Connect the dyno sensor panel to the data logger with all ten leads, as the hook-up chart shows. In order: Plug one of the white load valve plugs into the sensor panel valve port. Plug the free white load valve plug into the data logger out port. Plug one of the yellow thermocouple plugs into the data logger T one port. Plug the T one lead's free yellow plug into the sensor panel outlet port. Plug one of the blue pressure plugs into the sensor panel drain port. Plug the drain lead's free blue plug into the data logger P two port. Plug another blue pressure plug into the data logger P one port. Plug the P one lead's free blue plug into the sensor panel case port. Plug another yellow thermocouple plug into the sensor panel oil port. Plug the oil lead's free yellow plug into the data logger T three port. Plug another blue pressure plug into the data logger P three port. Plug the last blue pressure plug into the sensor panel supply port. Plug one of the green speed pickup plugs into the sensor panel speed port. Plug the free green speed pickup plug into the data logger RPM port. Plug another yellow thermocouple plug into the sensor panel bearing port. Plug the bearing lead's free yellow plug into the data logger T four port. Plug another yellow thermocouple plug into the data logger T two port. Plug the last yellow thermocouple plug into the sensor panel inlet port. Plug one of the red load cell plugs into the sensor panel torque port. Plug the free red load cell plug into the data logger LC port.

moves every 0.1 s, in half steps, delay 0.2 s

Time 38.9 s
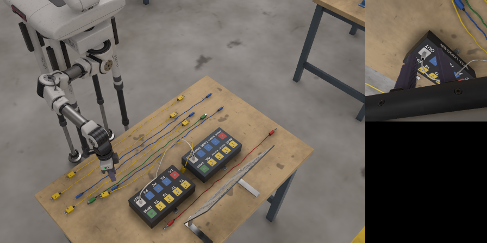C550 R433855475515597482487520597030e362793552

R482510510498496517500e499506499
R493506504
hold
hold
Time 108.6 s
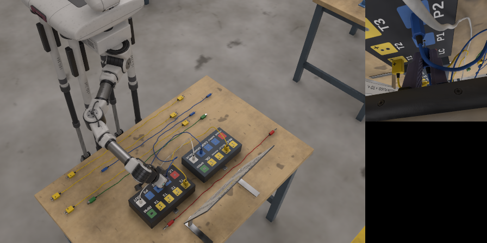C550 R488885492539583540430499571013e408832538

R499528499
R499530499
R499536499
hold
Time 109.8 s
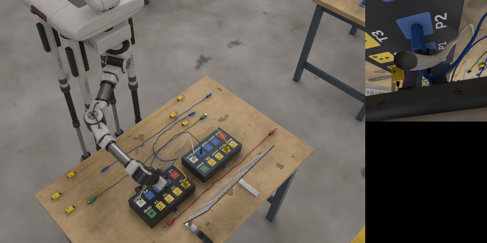C550 R488889492540583540430499571013e408834538

hold
R500500500
hold
hold
hold
R500500500500500500517
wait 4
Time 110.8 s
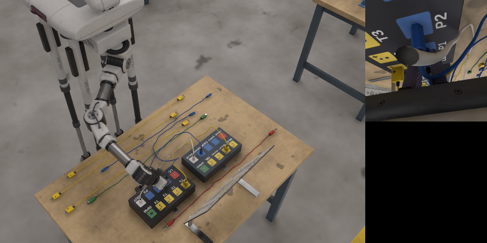C550 R489889492539583540430499571013e408834538

hold
R497494497
R493480493
R489462489
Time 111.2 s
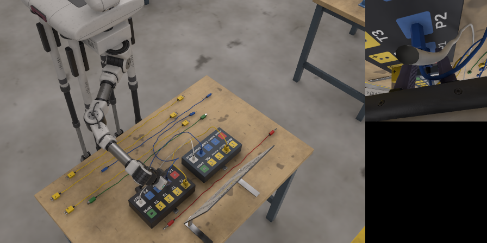C550 R489889492539583540430499571030e408834538

R481444485
R477426478
R474408472
R486398478500500500496
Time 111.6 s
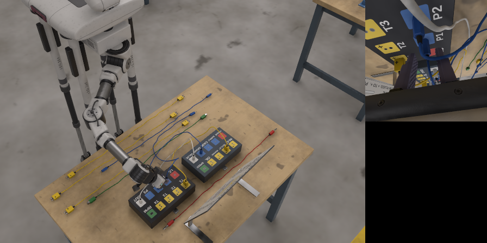C550 R486881489540583540430499572030e408831538

R518402501
R550422535
R569454573499496499500
R566484598494490494500
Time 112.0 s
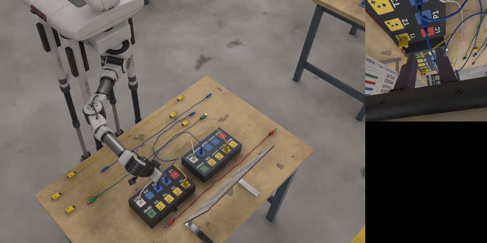C550 R484864486540583539430499572030e410821537

R557500605488474486500
R545506603483458478500
R537510594478448471500
R530512587477446469500
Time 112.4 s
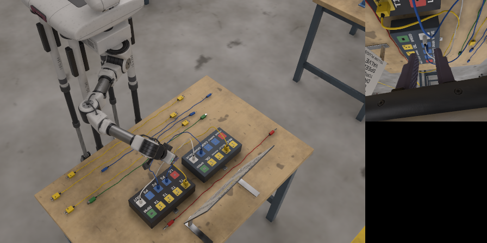C550 R498858506539583539422507563026e405819538

R527512582474446469500
R524512576474446469500
R521514573474444469500
R518514570473444468500
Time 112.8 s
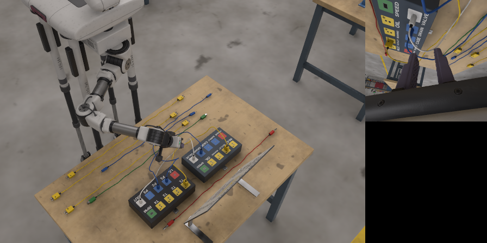C550 R504860523542582540409533527026e401825540

R514516569473444468500
R512514568473446468500
R512516565473446468500e497550509
R512516565471446466500
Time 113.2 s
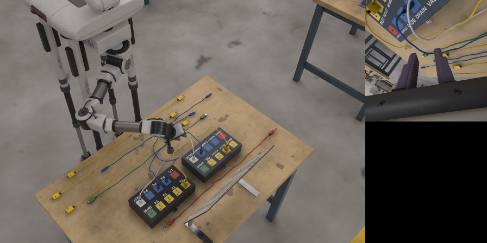C550 R508863537543580542417553484026e399833541

R511518563471446466500
R509518565471446466500
R509520565470446468500
R509520565470446468500
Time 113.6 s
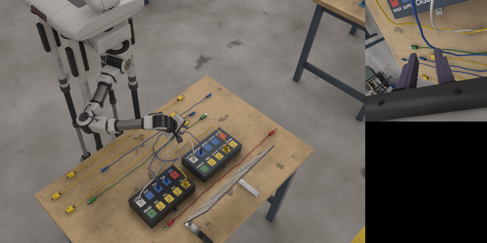C550 R510866550546578543444562445026e398843543

R507522565471448466500
R505524564471448466500
R504526565471448466500
R505528566468448466500
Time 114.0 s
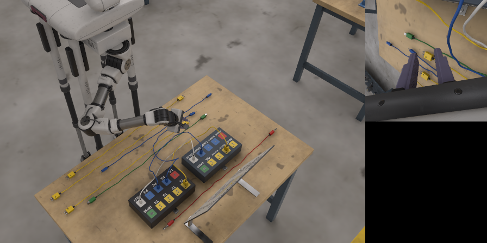C550 R512871563547576544484557419026e398851545

R505530569468450466500
R505532572468450466500
R502536575471450466500
R501544576471452466500
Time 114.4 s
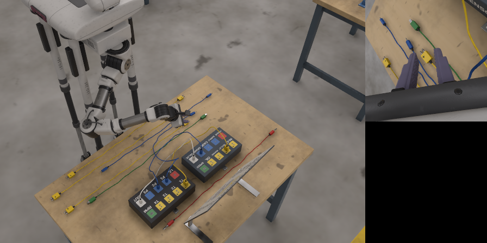C550 R513876575548575545521540411026e398859548

R501550576471456469500
R504554571476462473500
R507556562481472482500
R508554549489484489500e506532520
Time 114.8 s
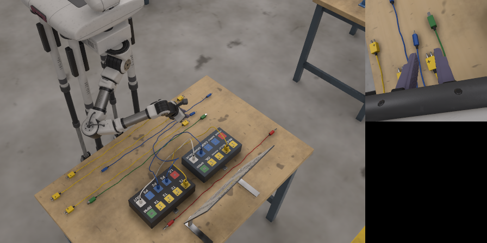C550 R513884590550573546557513419026e398867553

R508542535e506526517
R506528517e504518510
R503514506
hold
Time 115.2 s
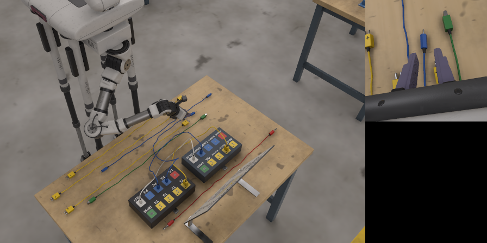C550 R515894601551572547568499427026e399873556

hold
R504506507504502496500
R509514514507506493500
R512518520511510489500
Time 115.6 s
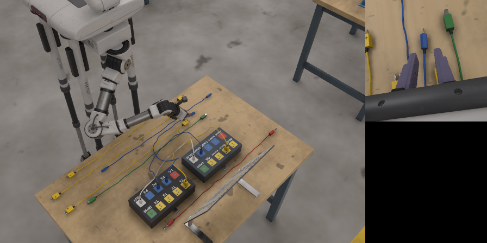C550 R515896602551572547568500427026e399874557

R516520521514514483500
R520522522515514481500
R522524521513512484500
R519524518508508491500
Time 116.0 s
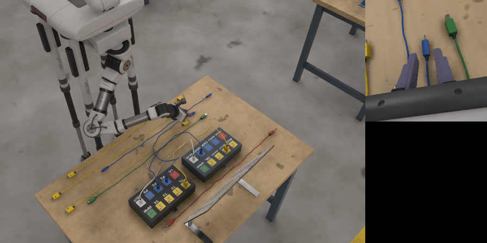C550 R518900606561563548562500422026e395880563

R516520515
R511516511
R509510506
R506508503
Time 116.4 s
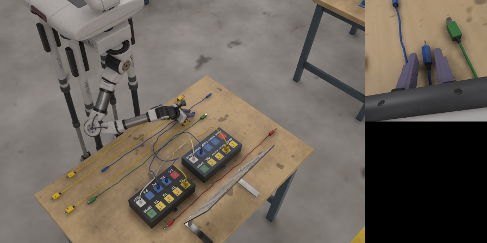C550 R522904610566557548559501419026e394886570

R504506504
R503506503
hold
R503506503500498500474
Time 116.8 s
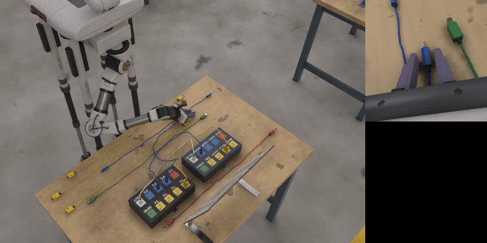C550 R523905610567557548558500419026e395887570

hold
hold
hold
hold
hold
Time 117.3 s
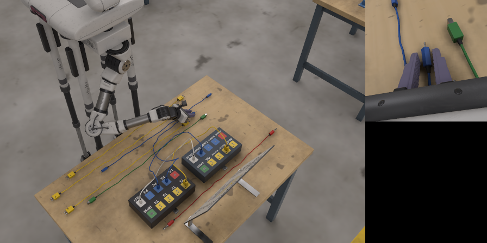C550 R523905610566557549559500419015e395887570

hold
R501506501500500503500
Re503506506
hold
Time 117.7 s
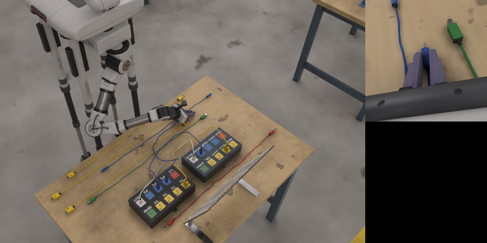C550 R523905610567557549559500419012e395887570

hold
R494484497
R489462489
R487434479497500503500
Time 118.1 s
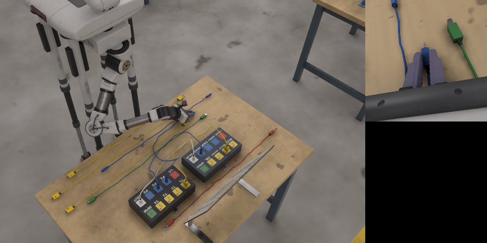C550 R523905610566557549559500419012e395887570

R487422473493500510500e521470459
R491416466482500524500
R495420459471502539500
R501426456462502547500
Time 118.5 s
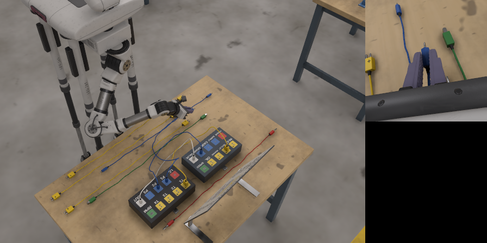C550 R520892606563562546559501419012e397883565

R502432455461504549500
R505438452458502549500
R508444449458502549500
R511448446458500551500
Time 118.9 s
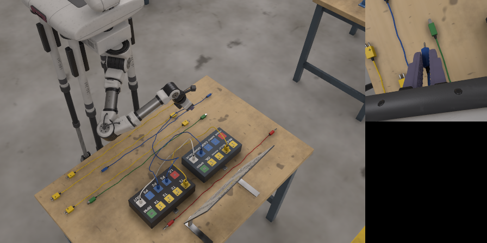C550 R520879598543585529558499418012e418861544

R511450443458500551500e613352493
R512452439458498551500e601328511
R515454436458498551500e590312531
R520458428461496551500e586318553
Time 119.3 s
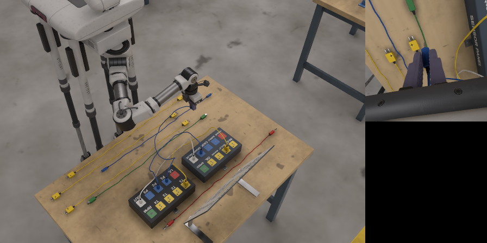C550 R522867585506600498558495419012e442831537

R526464422463494550500e589368564
R534470410465494547500e587428560
R543486405471492541500e583464555
R550512397483490529500e564488540
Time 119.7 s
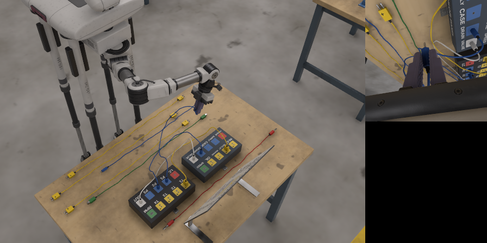C550 R525859572475594475562495422012e460797546

R554540399496490513500e543516519
R548568413501490504500
R537588433504492501500
R523592459501494501500
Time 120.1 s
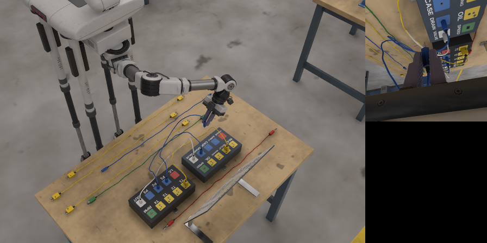C550 R536861551458582462567500426012e473794554

R512584476
R507566490501496499500
R503546494501498499500
R501524499
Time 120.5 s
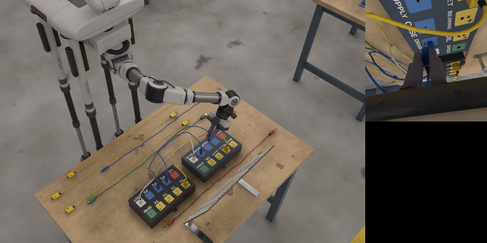C550 R541878543458582461569501428012e478804554

hold
hold
hold
hold
R499504499499500501500
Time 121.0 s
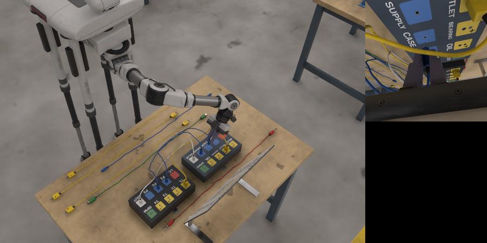C550 R541882542459582461570501428012e479807554

R499508496
R499512496
R500514497
R500518500
R500522500
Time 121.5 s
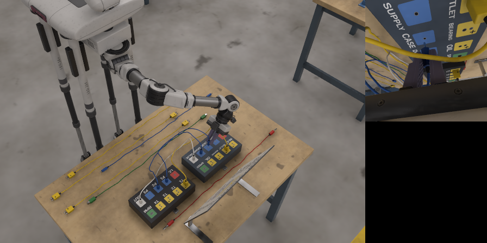C550 R541883542458582461570501428012e479808554

R500526500
R499530501
R499532501
R499534501
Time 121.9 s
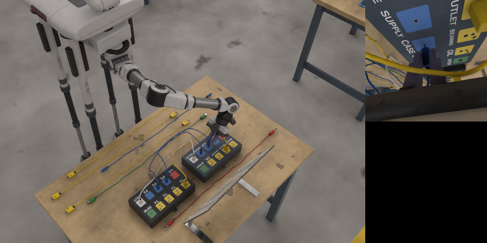C550 R541887542458582460570501428012e480810554

R499528501
hold
R499516501
R499508501
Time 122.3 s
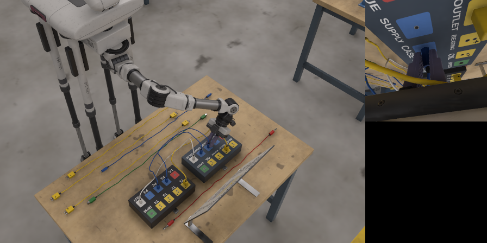C550 R541889542458581459570500428012e481812555

R499502501
R499498501
R499496501
hold
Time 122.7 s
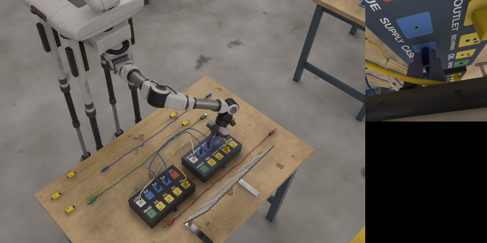C550 R541889542458581460570501428012e480811554

hold
R500500500500500500500
hold
hold
hold
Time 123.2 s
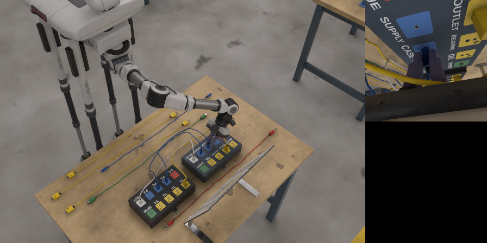C550 R541889542459582460570501428012e480811554

R500500500500500500518
hold
hold
hold
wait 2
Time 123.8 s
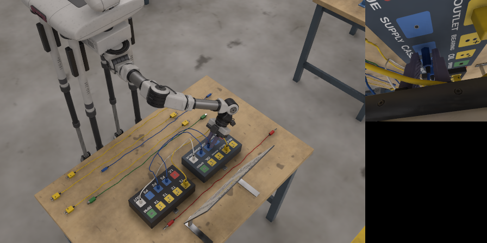C550 R541888542459582460570501428027e480811554

R501494501
R504478507
R512460514
R517442520
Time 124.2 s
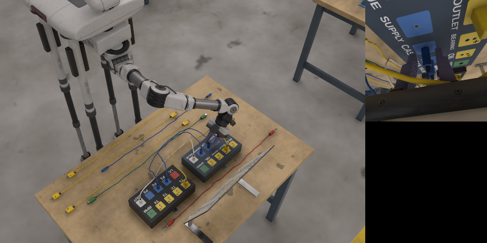C550 R541888542459582460570501428030e480811554

R524426524
R530406529
R519400541504500499506
R485410553511500489500
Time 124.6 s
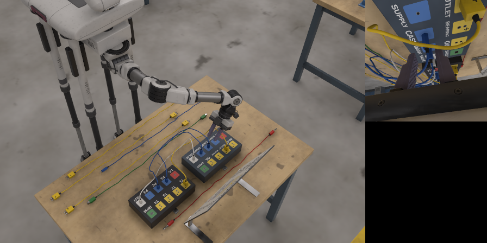C550 R545875546459582460570500428030e482806556

R448440559522500477500
R423476556533500466500
R416506552543502458500
R417522548549502453500
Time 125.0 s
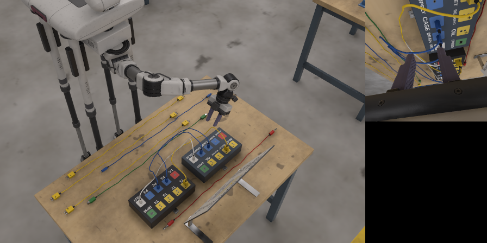C550 R542860555466588466570500429036e475795555

R423528545552502450500
R428530542552502450500
R433534541552502450500
R437538542550502448500
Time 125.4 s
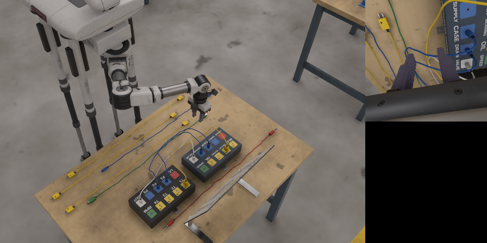C550 R525864566500600500570500429036e443799541

R440542542550502448500
R441548540550500448500
R447558540547500451500
R457568539545500454500
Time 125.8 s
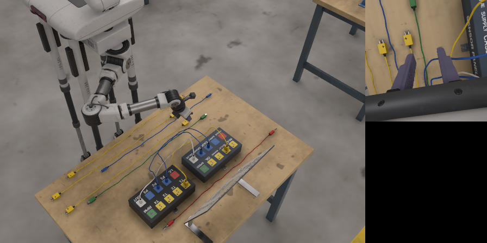C550 R512871574533589532569500428036e408822538

R471574539538500461500
R488574533526500473500
R499566527514500486500
R504552518
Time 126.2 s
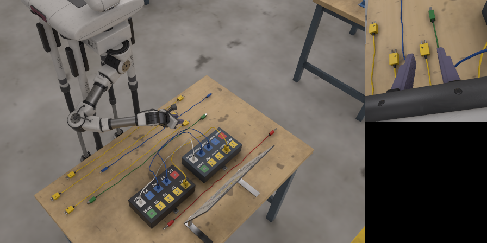C550 R504885582556562555570500428036e383856554

R507534513
R504518504
hold
hold
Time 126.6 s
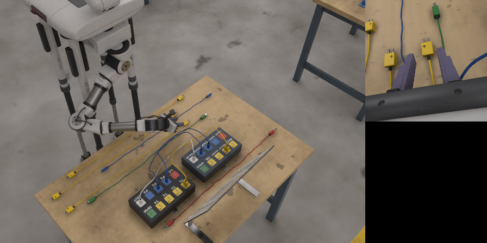C550 R505894586559558557570500428036e381866561

hold
R506508508e504512504
R513520515
R522532524503500500500
R526538525
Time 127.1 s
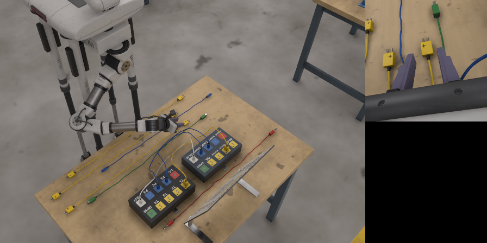C550 R506896587559558557570500428036e381866561

R524534524
R519528518
R513518513
R509512508
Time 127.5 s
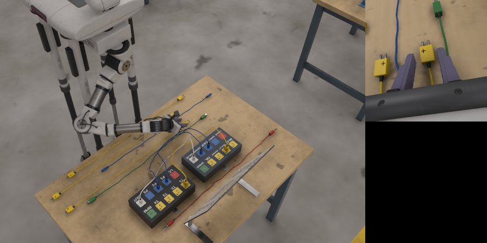C550 R510902591559557558570501428036e385871561

R506508506
R506508506
hold
R501502501
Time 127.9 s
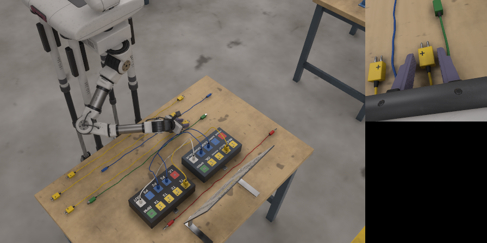C550 R512905593559557557570501428036e387872561

R500502500500500500464
hold
hold
hold
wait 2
